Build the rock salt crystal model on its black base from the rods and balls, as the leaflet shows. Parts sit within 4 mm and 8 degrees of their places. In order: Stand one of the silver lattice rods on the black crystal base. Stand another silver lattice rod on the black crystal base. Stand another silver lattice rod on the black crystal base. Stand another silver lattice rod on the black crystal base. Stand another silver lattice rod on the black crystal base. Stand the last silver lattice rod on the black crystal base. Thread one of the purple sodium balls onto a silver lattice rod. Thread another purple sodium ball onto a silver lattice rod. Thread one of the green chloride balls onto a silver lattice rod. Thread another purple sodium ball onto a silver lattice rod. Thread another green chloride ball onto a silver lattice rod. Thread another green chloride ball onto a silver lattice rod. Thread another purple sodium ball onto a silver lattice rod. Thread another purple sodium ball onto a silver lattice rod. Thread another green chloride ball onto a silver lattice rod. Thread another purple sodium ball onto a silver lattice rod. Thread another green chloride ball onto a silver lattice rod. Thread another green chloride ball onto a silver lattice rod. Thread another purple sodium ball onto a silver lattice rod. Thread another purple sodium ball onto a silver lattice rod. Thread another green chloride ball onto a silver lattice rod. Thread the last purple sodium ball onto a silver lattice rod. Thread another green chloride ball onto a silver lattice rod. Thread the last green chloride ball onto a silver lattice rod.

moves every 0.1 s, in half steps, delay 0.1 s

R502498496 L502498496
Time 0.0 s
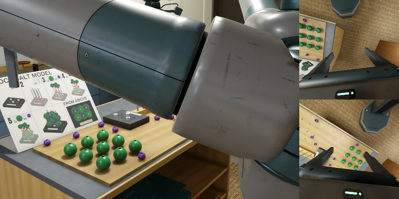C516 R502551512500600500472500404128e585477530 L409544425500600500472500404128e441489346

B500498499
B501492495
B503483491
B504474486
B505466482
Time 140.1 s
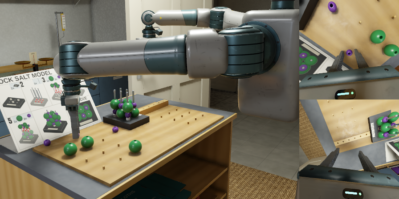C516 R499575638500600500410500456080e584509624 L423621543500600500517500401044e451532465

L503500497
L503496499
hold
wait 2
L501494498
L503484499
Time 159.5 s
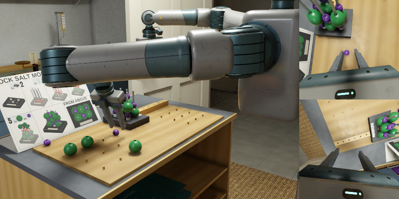C516 R499574638500600500410500456080e584508624 L465613547521590539589499454044e447533437

L489498510532508484500
L492498507523504488500
hold
hold
hold
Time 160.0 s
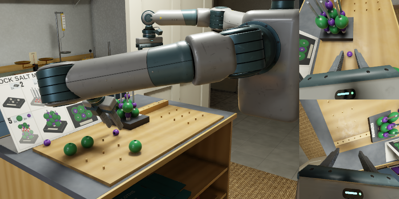C516 R499574637500600500410500456080e584508624 L463613549529581551587500451044e448540431

hold
L503506499503500499500
L503514499
L503524499506500496500
L504530500508498497500
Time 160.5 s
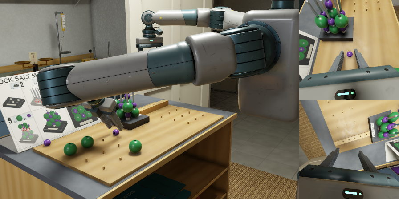C516 R499574637500600500410500456080e584508624 L463615549530580552587500451044e448542430

L504530500509498495500
L502526501508498497500
hold
hold
hold
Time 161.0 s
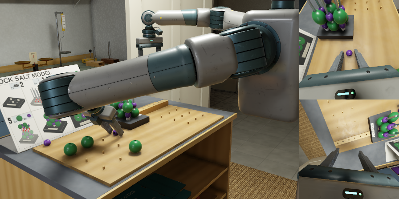C516 R499574637500600500410500456080e584508624 L463620549531577556588500452044e449547428

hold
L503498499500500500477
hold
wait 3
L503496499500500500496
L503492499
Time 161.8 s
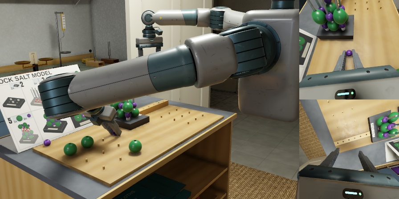C516 R499574638500600500410500456080e584508624 L463620549531577556588500452024e449547428

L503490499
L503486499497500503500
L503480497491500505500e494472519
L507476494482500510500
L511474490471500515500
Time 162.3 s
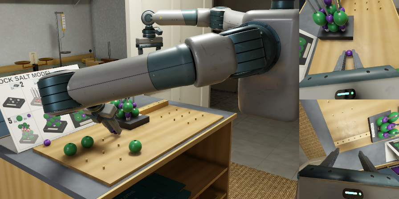C516 R499574637500600500410500456080e584508624 L464617549529579553588500452025e448543430

L516476483462500520500
L522478481459500523506
L525482479456500524505
L526484477456500524500
L527486475455500526500
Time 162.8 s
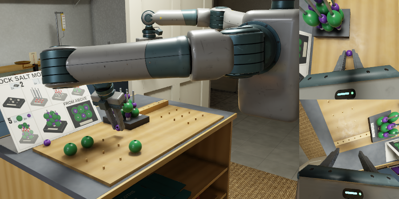C516 R499574638500600500410500456080e584508624 L468613545516595528588500452024e447529444

L529488474455500526500
L532492473456500524500e520448606
L532494473456500524500e525456608
L531496475456500524500e531466611
L531498475456500524500e537472611
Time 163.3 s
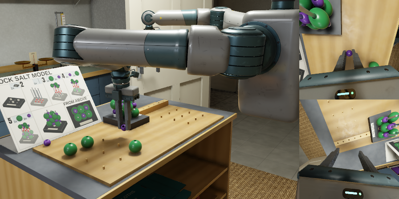C516 R499574638500600500410500456080e584508624 L474612540499600497588500452024e451519464

L531502475456500524500e542482611
L529504474458500525500
L529506474458500525500
L529510476458500525500
L526514477456500524500
